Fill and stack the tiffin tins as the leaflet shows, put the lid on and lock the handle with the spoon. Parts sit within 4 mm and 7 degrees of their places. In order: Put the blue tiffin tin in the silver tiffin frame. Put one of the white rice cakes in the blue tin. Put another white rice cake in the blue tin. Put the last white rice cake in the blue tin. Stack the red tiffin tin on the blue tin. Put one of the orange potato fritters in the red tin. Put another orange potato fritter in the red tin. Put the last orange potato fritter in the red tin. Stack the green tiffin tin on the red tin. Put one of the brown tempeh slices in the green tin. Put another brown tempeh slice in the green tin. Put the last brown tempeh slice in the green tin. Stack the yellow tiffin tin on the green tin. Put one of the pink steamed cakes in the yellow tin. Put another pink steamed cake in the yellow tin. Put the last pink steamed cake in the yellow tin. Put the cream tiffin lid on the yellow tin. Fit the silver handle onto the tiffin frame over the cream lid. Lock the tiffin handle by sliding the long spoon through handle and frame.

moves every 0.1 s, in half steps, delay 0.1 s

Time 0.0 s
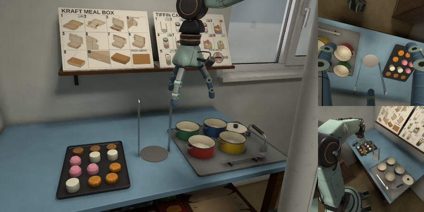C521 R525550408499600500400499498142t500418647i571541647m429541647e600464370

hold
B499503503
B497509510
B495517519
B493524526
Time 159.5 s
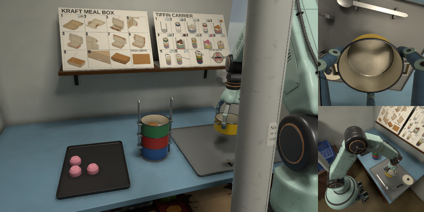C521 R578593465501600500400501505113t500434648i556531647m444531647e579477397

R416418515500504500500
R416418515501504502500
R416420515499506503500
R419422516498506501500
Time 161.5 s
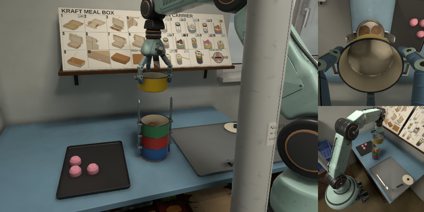C521 R497550458500600499402500521113t500434648i556531647m444531647e551479390

hold
R503506488
R508512474
R513518461
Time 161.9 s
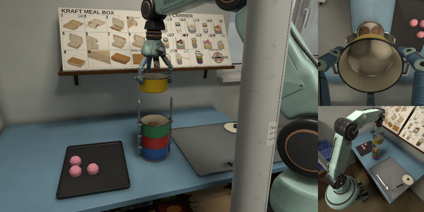C521 R498552455500600499402500521113t500434648i556531647m444531647e552477388

R513522458499500498500
R510532469
R504538485
R500542496
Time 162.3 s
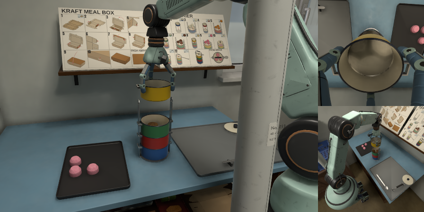C521 R500558449500600499402501521113t500434648i556531647m444531647e554474385

R500544500
R500538500
R502528499
R500514500
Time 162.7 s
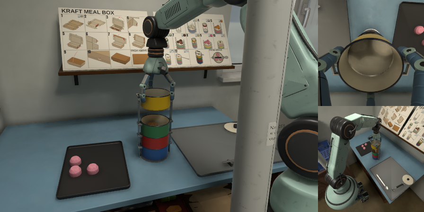C521 R500567449500600498402501521113t500434648i556531647m444531647e552476386

hold
hold
R500500500i477489500
R502504499
R502508499
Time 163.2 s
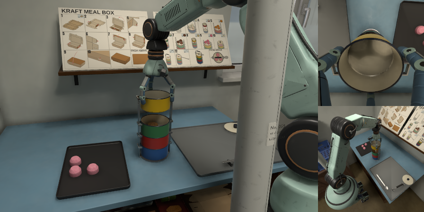C521 R500568449500600498402501521113t500434648i556531647m444531647e552476387

R500510500500498500500
R499510498
R499506498
hold
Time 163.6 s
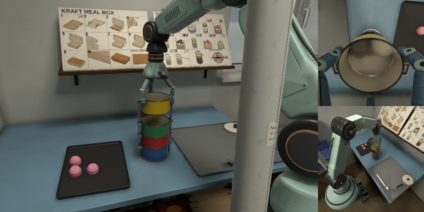C521 R500570448500600498402501520113t500434648i556531647m444531647e552476387

hold
R500506500
R500514500
R500528500
R500536500498502501500
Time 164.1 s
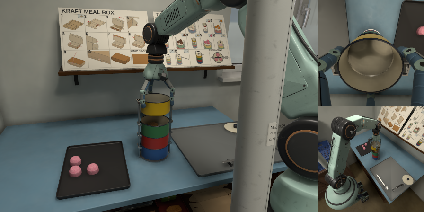C521 R500572448500600498402501520113t500434648i556531647m444531647e551477388

R500534500
R500526500
R500514500
hold
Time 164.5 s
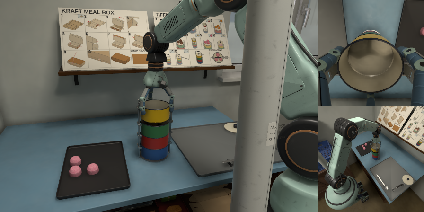C521 R500579448500600497402501521113t500434648i556531647m444531647e550479390

hold
hold
R502504499503500501500
R502508499
R502510499
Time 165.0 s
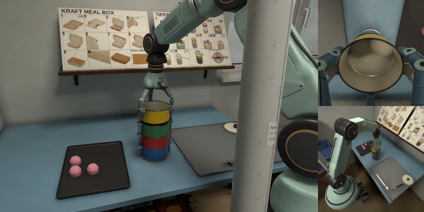C521 R501580448500600499402500521113t500434648i556531647m444531647e550479389

R500510500
R500510500
R500510500
hold
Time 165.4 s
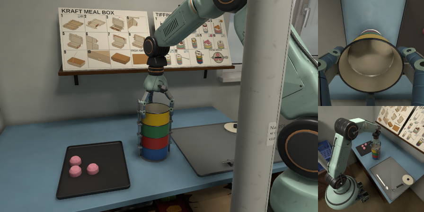C521 R501582449500600499402500521113t500434648i556531647m444531647e550479390

R500498500
hold
hold
hold
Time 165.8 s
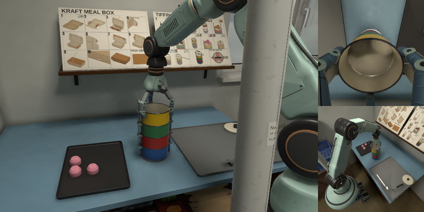C521 R501582448500600499402500521114t500434648i556532647m444532647e550479390

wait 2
Rt500509501i485493501m515492501
Rt500502500i496498500m504498500
R500502500t500498500i501501500m499501500
Rt500496500i503502500m497502500
R500500500t500493500i506503500m495503500
Rt500493499i508505500m493505500
Ri505503500m495503500
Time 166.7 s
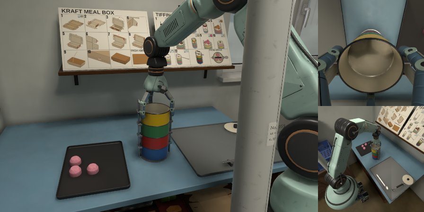C521 R501582448500600499402500521124t500428647i561534647m440534647e550479390

Rt500499500
hold
Rt500501500
R500494500
R500472500
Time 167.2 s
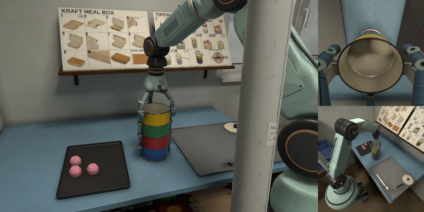C521 R501582448500600499402500521132t500426647i565537647m436537647e550479390

R500444500
R500412500
R500396500
R500410500
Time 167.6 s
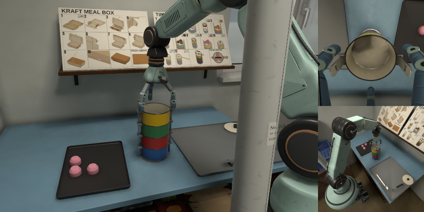C521 R501567449499600499402500521132t500426647i565537647m436537647e553475385

R500442500
R500474500
hold
hold
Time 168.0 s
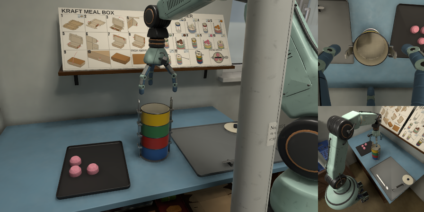C521 R501556448500600499402500521132t500426647i565537647m436537647e554474384

hold
hold
R486510493t500508500i493497500m507497500
R470522483t500512500i490495500m510495500
R446538470i491495500m510495500
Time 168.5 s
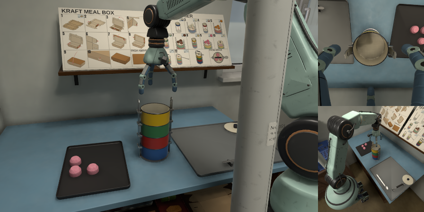C521 R499558447500600499402500521125t500430647i561535647m439535647e553474384

R426550460t500507500i491495500m509494500
R413558452502510499500t500504500i491495500m509494500
R411558451503524496500t500504500i491495500m509494500
R410562450505540496500t500505500i491495500m510495500
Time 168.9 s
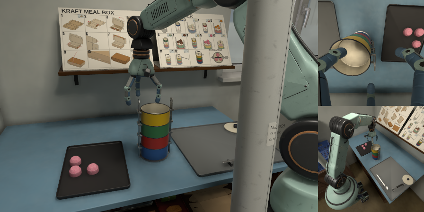C521 R483569438501600499404501527101t500440647i550529647m451528647e542480384

R413568451509554496500t500507500i490494500m510495500
R419574454511560495500t500508500i490494500m510494500
R424582456512564497500t500509500i490494500m510494500
R429588463513566498500t500508500i496498500m505497500
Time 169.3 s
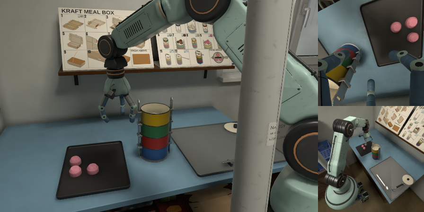C521 R464584428506600504422502562079t500448647i539523647m462522647e527490383

R434594463513566498500t500511500i495497500m504498500
R437590465513564498500t500501500i497498499m503499499
R443584467513558500500t500504499i491495498m508495498
R458564476512544501500t500501500i498499500m501499500
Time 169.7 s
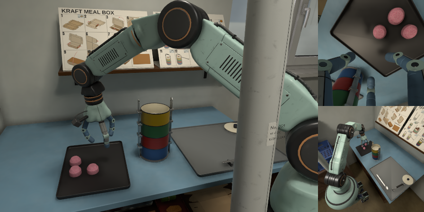C521 R450604419512599509460496592065t500456647i534519647m467519647e513506381

R473542484509528500500t500507499i495497499m505497499
R488520493504514500500t500504501i503502501m497502501
R496506497t500502500i499499500m501500500
Rt500501501i503502501m497502501
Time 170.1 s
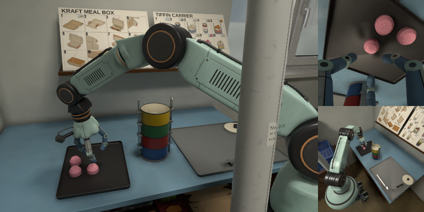C521 R445612416514598512478491597057t500461647i531518646m470517646e509512380

Rt500501500i502501500
R500502500
R500512500
R497524499
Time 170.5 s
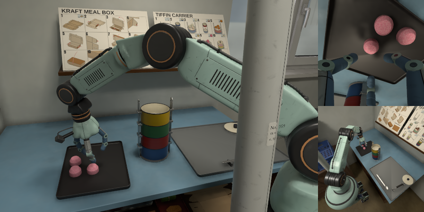C521 R445612416513598512478491597059t500462647i533519647m468519647e509512380

R496534497499500503500
R498538496m499500500
R500538500
R500536500
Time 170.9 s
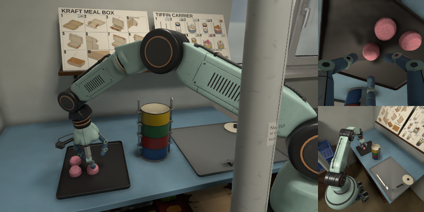C521 R445619416512599511478492597060t500462647i533519646m468519647e507516381

R500532500
R500522500
R500512500
hold
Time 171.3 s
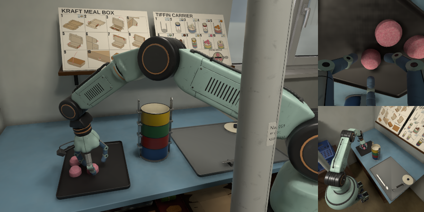C521 R445625416512599511478491597060t500462647i533519646m467519647e506519381

hold
hold
Rt500507500i497498501m493504501
hold
Rt500507500i497498501m493504501
